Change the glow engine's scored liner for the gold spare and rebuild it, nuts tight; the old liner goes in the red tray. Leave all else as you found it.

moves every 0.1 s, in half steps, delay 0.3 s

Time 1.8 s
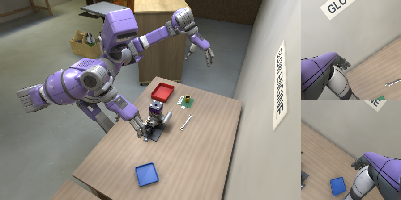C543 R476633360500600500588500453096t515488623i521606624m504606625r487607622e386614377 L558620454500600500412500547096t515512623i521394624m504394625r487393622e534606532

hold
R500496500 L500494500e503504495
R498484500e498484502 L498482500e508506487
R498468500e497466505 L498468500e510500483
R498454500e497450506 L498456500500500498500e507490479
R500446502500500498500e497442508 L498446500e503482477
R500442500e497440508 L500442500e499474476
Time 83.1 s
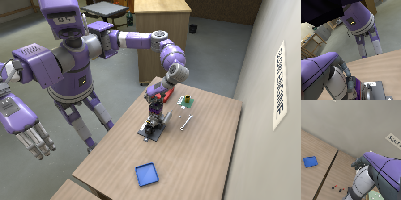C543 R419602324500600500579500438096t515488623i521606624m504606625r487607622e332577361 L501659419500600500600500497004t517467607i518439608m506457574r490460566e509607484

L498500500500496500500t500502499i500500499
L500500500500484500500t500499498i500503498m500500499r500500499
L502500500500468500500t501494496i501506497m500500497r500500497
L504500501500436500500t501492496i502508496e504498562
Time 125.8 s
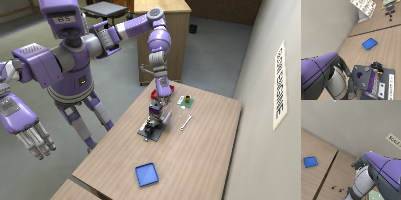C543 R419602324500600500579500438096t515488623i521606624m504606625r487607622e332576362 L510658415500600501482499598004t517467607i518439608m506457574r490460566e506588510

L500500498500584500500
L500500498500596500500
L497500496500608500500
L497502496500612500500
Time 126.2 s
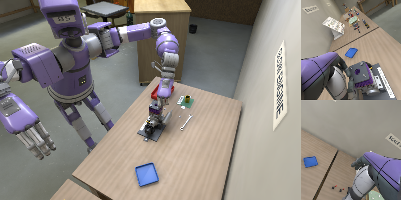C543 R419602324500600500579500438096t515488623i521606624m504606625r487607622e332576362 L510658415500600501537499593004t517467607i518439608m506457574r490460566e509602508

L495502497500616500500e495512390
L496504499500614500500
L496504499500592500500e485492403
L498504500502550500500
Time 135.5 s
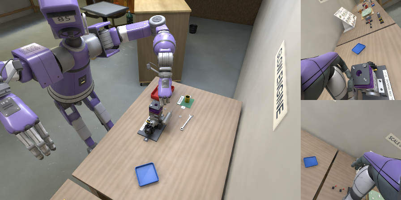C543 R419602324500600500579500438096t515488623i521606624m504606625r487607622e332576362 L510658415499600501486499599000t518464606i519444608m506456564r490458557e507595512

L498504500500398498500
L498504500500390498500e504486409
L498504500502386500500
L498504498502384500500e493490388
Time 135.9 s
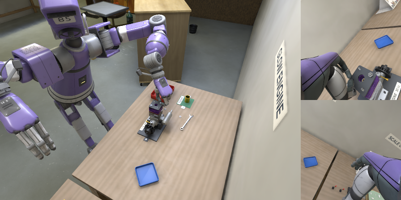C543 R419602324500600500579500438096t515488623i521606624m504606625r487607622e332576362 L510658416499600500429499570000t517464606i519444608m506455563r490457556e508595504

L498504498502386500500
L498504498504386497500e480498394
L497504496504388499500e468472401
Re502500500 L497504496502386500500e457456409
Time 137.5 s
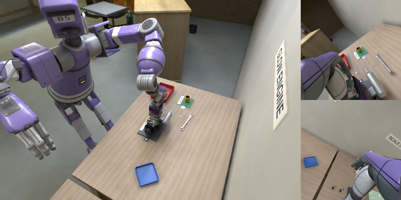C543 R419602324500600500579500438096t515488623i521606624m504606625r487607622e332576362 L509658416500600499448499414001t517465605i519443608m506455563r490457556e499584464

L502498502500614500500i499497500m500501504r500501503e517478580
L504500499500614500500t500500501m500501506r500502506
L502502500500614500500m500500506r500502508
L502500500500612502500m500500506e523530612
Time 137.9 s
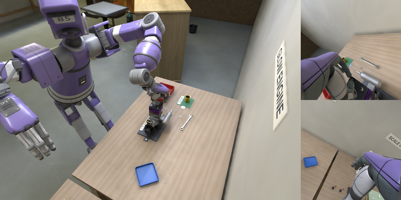C543 R419602324500600500579500438096t515488623i521606624m504606625r487607622e332576362 L509658416500600500406499466005t517467605i518440608m506455563r490457556e502579477

L502500502500612502500m500501505r500500504
L504500501498604500500m500501504e507530594
L504502499498598500500m500500502
L504500497498590502500r500500501
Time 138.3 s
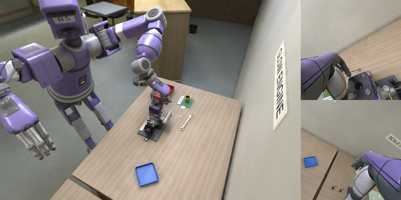C543 R419602324500600500579500438096t515488623i521606624m504606625r487607622e332576362 L510658416499600501412499547005t517467606i518438608m506456571r490460564e506584499

L504502497500580502500m500500501e498506527
L504500497498574502500e502518516
L503498495498572500500e512552511
Re502498500 L504500497500574500500e516574502
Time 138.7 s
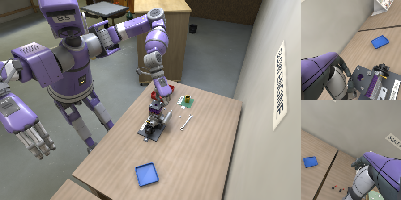C543 R419602324500600500579500438096t515488623i521606624m504606625r487607622e332576362 L510658416500600502469498595005t517467606i518438608m507457574r490460566e506586510

L502502500500578500500e516582486
L500502498500588500500
L498500498500598500500
L497500496500606500500
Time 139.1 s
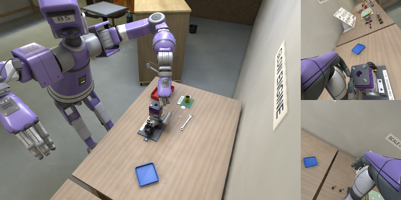C543 R419602324500600500579500438096t515488623i521606624m504606625r487607622e332576362 L510658415500600502514498599005t517467606i518438608m507457574r490460566e508599510

L497500496498612500500
L497502496500614500500e495512390
L496506499500616500500e486498385
L496504499502594498500
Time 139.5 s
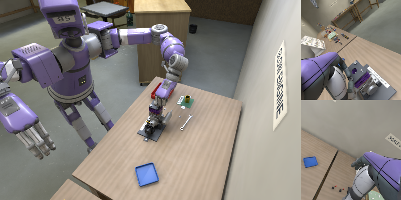C543 R419602324500600500579500438096t515488623i521606624m504606625r487607622e332576362 L510658415500600501576499565005t517467606i518438608m507457574r490460566e510607495

L498502500502552498500
L500502500502516498500
hold
hold
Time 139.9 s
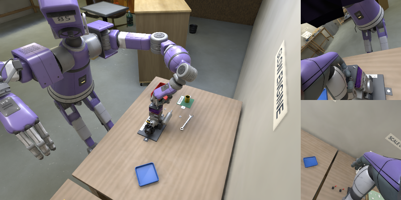C543 R419602324500600500579500438096t515488623i521606624m504606625r487607622e332576362 L509659414500600500600500499005t517467606i518438608m507457574r490460566e508607477

hold
L500498500t500498500i500503500
L500498500500498500500t501495500i501505500
Li501506500
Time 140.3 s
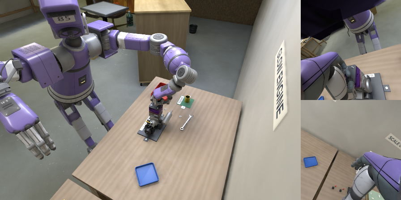C543 R419602324500600500579500438096t515488623i521606624m504606625r487607622e332576362 L509659414500600500600500497005t517467606i518438608m507457574r490460566e507607476

L500500500500494500500i501506500
L500500500500484500500t500503500i500501499
L500502500500468500500t500499498i500504497m500500499r500500499e506494531
L502502502500436500500t501494496i501506495m500500497r500500497
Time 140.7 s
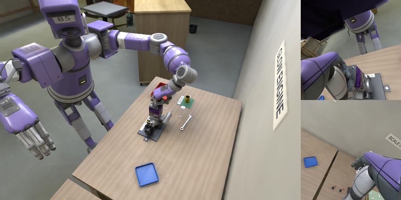C543 R419602324500600500579500438096t515488623i521606624m504606625r487607622e332576362 L509658414500600500600500498000t518464607i519443609m507457574r490460566e508607477

L506500501500406500500t501491495i501508495
L506500503500390500500t501492496m500500497r500500497e508488606
L505500503500386500500t501491496i502509496m500500497r500500497
L503500504498394500500t501492496m500500497
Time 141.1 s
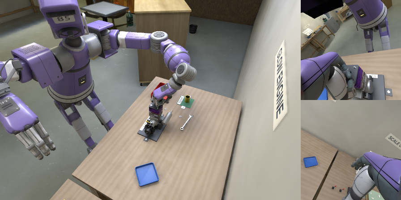C543 R419602324500600500579500438096t515488623i521606624m504606625r487607622e332576362 L509659414501600501595499531000t517465606i519444608m507457572r490460564e510607489

L503500504498402500500m500500497r500500497e490462572
L501502504500410500500i501509495m500500497
L501502504500418500500m500500497r500499497
L498502502498422500500
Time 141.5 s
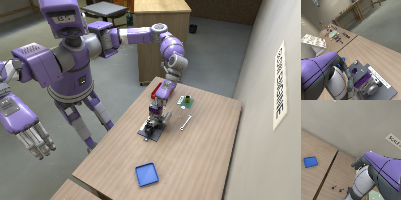C543 R419602324500600500579500438096t515488623i521606624m504606625r487607622e332576362 L510658415500600501536499593000t518464606i520444608m507457568r490460560e509601507

L498502502500422500500m500499497r500499498
L498502502500420500500e501496496
L498502502500418500500
L498502502500408500500m500499499r500499499e507496459
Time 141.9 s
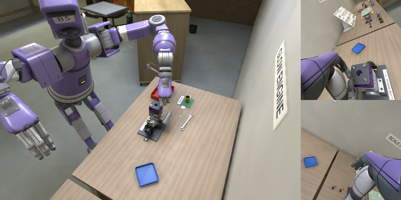C543 R419602324500600500579500438096t515488623i521606624m504606625r487607622e332576362 L510658415500600501486499599000t517464606i518444608m507457565r490459558e507594512

L498502500500398498500
L498502500500390498500e506486410
L498502500500386498500
L498502498502384500500e493490386
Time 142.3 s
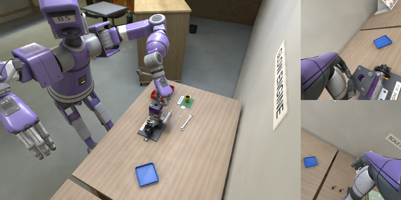C543 R419602324500600500579500438096t515488623i521606624m504606625r487607622e332576362 L510658416498600501431498572000t517464606i518444608m507455563r490458556e508593505

L498502498502384500500
L497502496502386500500e480496394
L497502496504386499500e470480401
Re500500500 L497502496504384499500e459464407
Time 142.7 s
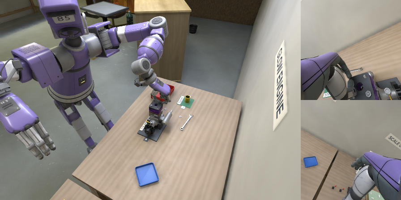C543 R419602324500600500579500438096t515488623i521606624m504606625r487607622e332576362 L510658416498600499400498498000t517465605i519444608m507455563r490457556e507592484

L499502496502390500500e462472424
L502502498502424498500
L502502498502466500500
L504502497500492500500
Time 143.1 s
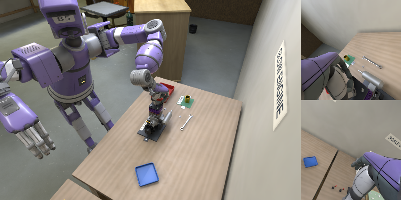C543 R419602324500600500579500438096t515488623i521606624m504606625r487607622e332576362 L509658416499600499433499426000t517464605i519444608m507455563r490457556e500586466

hold
Lt502493497i502508495
Lt501497499i501503498
L502502498t500501500i500499500
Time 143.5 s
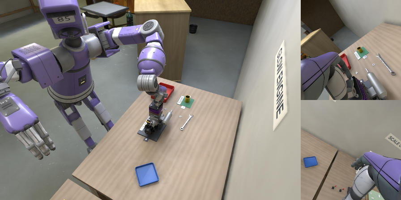C543 R419602324500600500579500438096t515488623i521606624m504606625r487607622e332576362 L509658416500600499453499412000t517464605i519444608m507455563r490457556e499587464

L501500496500510500500
L502500498500524500500t500502500i499498500
L502498500500554500500t500503500i499498500e503480520
L502496502502590500500t500502500i500498500
L502496502502608500500t500500501
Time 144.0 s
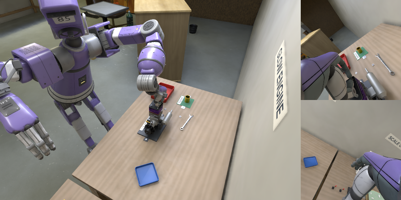C543 R419602324500600500579500438096t515488623i521606624m504606625r487607622e332576362 L509658416500600499449499414002t517465605i519443608m507455563r490457556e499586464

L502498502500612500500i500498500m500501505r500502504e519482578
L502498502498612500500t501500501m500502507r500501505
L502500502500616502500m500502507r500501505e518496603
L502500500500614502500m500500506r500501506
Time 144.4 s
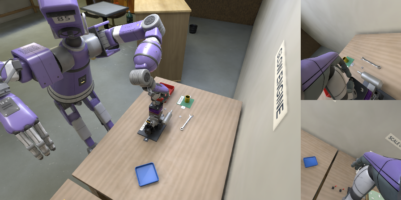C543 R419602324500600500579500438096t515488623i521606624m504606625r487607622e332576362 L509658416500600500408500462004t517467606i518440608m507455563r490457556e502581476

L502500498500612500500m500500505r500501505
L502502500498608500500
L504500499498600500500
L504500499500592502500
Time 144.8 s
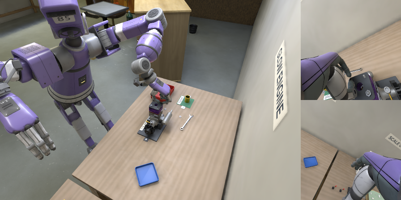C543 R419602324500600500579500438096t515488623i521606624m504606625r487607622e332576362 L510658416499600501410499543004t517467606i518439608m507457572r490460564e506583498

L504500497500582502500
L504500497498576502500
L504500497498574500500e510546511
Re502500500 L502500498500576500500e514568502
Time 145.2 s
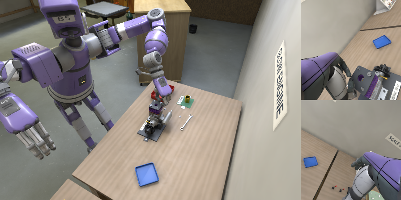C543 R419602324500600500579500438096t515488623i521606624m504606625r487607622e332576362 L510658416500600502460498592004t517467606i518439608m507457574r490460566e506587510

L502502498500578500500e515576490
L500500498500586500500e514574470
L500500498500600500500
L498502498500612500500
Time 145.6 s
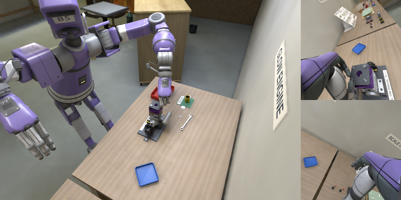C543 R419602324500600500579500438096t515488623i521606624m504606625r487607622e332576362 L510658415500600501513499599004t517467606i518439608m507457574r490460566e508599510

L497500496498616500500
L495502497500616500500e495508388
L495504497500614500500e486494385
L496504499500594498500
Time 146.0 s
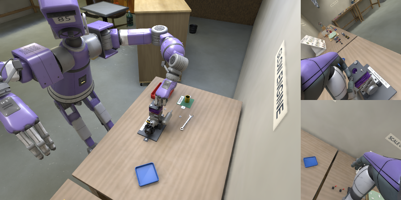C543 R419602324500600500579500438096t515488623i521606624m504606625r487607622e332576362 L510658415500600501576499565004t517467606i518439608m507457574r490460566e510608495

L498504500502550498500
hold
L502500502502502498500
hold
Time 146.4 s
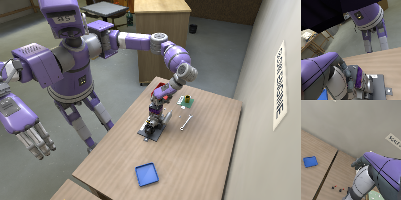C543 R419602324500600500579500438096t515488623i521606624m504606625r487607622e332576362 L509659414499600499600501499004t517467606i518439608m507457574r490460566e508608477

hold
L500500498t500495500i500505500
L498498498500498500500
Li501506500
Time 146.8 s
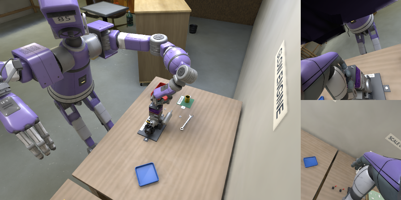C543 R419602324500600500579500438096t515488623i521606624m504606625r487607622e332576362 L509659415500600500600500496004t517467606i518439608m507457574r490460566e508608477

L500500500500496500500t500501499i500502499
L500500500500484500500t501497497i501504497m500500498r500500499
L502500500500468500500t501493495i501507494m500500497r500500497e506494529
L504500501500436500500t501492496i502508495m500500497
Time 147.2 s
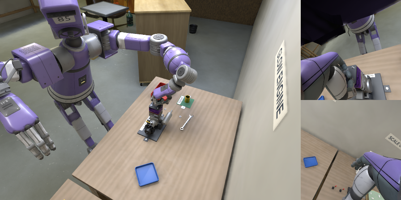C543 R419602324500600500579500438096t515488623i521606624m504606625r487607622e332576362 L509658414500600500600500498000t517464607i518443609m507457574r490460566e508608477

L504502501500406498500t501492496i502509495m500500497r500500497
L504502501500388500500m500500497r500500497e509490610
L505502503500388502500m500500497
L503502504500390500500m500500497r500500497
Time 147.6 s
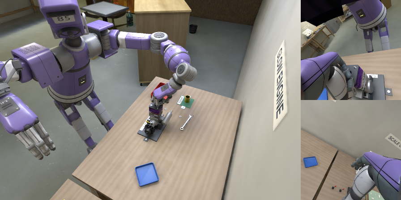C543 R419602324500600500579500438096t515488623i521606624m504606625r487607622e332576362 L509658414501600501595499531000t518464605i519443608m507457571r490460563e510608489

L503502504498394500500e490462574
L501502504498402500500m500500497r500499497
L500502502498414500500
L498502502500420500500
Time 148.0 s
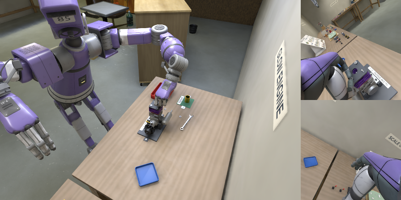C543 R419602324500600500579500438096t515488623i521606624m504606625r487607622e332576362 L510658415501600502535498593000t518464605i519444608m507457567r490460559e509602507

Re500500500 L498502502500420500500m500499498r500499499e497486505
L498502502500418500500
L498502500500414500500
L498502500500402500500t501491496m500499499r500499499
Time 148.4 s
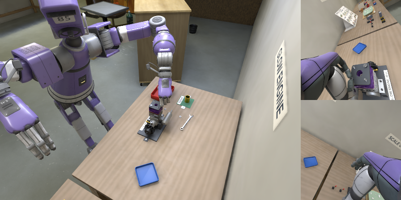C543 R419602324500600500579500438096t515488623i521606624m504606625r487607622e332576362 L511658415500600501483499599000t518464605i519444608m507457565r490459557e507596512

L498502500500394498500
L498502498502390498500e505484404
L498502498502388500500
L498502498502384498500
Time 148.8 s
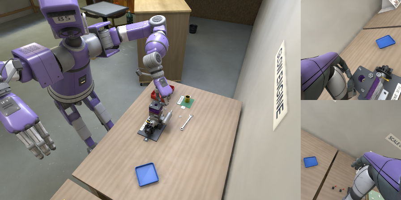C543 R419602324500600500579500438096t515488623i521606624m504606625r487607622e332576362 L510658416498600500426499567000t517464606i519444608m507455563r490457556e508595504

L498502498502386498500e485498391
L497504496504384499500e473478391
L497504496504386499500e462456398
Re500498502 L499504496502388500500e458456411
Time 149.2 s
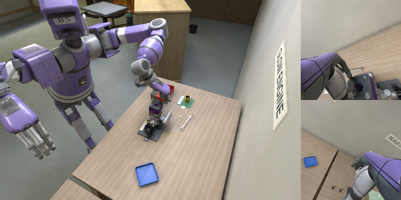C543 R419602324500600500579500438096t515488623i521606624m504606625r487607622e332576362 L510658416499600499400499493000t517464606i519444608m507455562r490457556e507594483

L499502496502398500500e465476432
L501502496502434500500
L502502498502474500500
hold
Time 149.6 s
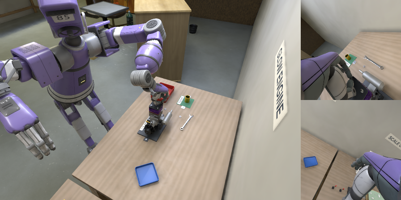C543 R419602324500600500579500438096t515488623i521606624m504606625r487607622e332576362 L509658416500600499443499418000t517464605i519444608m507455562r490457556e500586465

hold
L504502497t502494498i500506497
L503502495500504500500t501498499i500502499
L502502498500512500500t500501500i500499500e498494498
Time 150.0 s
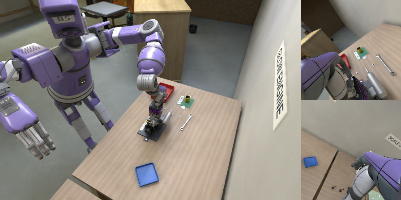C543 R419602324500600500579500438096t515488623i521606624m504606625r487607622e332576362 L509658416500600499453499412000t517464605i519444608m507455562r490457556e499586463

L502500498500528500500t500502500
L502498500500562500500t500503501i500498500
L502496500500594500500t500503500i500498500e511472549
L502496502500610500500t500501500i500498500
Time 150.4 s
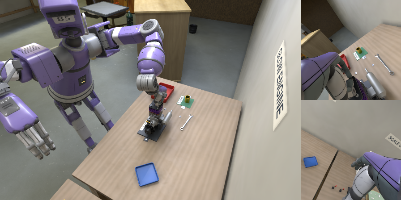C543 R419602324500600500579500438096t515488623i521606624m504606625r487607622e332576362 L509658416500600499448499415000t516464605i519443608m507455562r490457556e499585464

L502498502500616500500i500498500m500501503r500501502e517478580
L502502502500614500500t501500501m500501506r500502506
L504500499500614500500r500502508e518500603
L502500500500612500500m499500506r500502506
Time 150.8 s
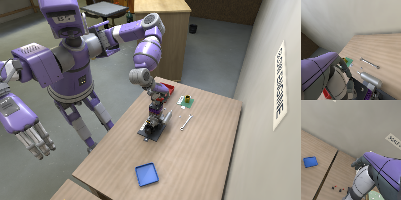C543 R419602324500600500579500438096t515488623i521606624m504606625r487607622e332576362 L509658416500600499406499466004t516467605i519440608m507455563r490457556e502580477

L502500500500614500500i499500500m499500506r500501504e517540613
L504498499500606500500
L504500499500598502500m500500502r500500502
L504500499498590502500m500500501e497512549
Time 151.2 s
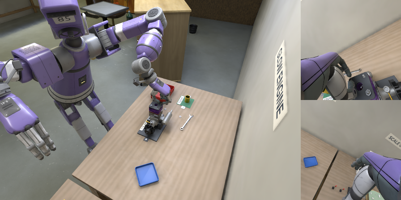C543 R419602324500600500579500438096t515488623i521606624m504606625r487607622e332576362 L510658416500600501417499556004t517467606i518439608m506456571r490460564e506583499

L504500497498580502500m500500501
L504500497498572500500e504526516
L504500497500574500500e512552511
Re500500500 L504500497500576500500e514572500
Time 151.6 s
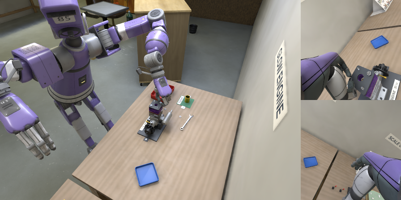C543 R419602324500600500579500438096t515488623i521606624m504606625r487607622e332576362 L510658416500600501463499593005t517467606i518439608m506456573r490460566e506587510

L502500498500580500500e514576486
L500502498500588500500
L498502498500598500500
L497500496500608500500
